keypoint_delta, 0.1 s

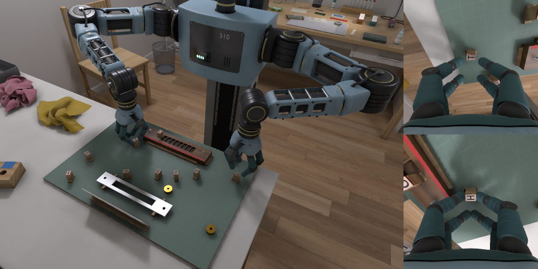R -215 621 676, 0 100 0, -80 0 -61, 13, tips 19 -14 131, 19 15 130, -19 7 128, -19 -7 127. L 142 595 533, 0 100 0, -77 0 64, 24, tips 19 20 131, 19 -20 131, -19 -20 131, -19 20 131. Base. Camera 659, 2 66 75, 100 -4 0

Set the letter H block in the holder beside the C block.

R501487500489499492510499508t500504499i500494499m500502501r500498501 L500500500503500497496500503t500500500i500500500m500500500r500500500 B500500500
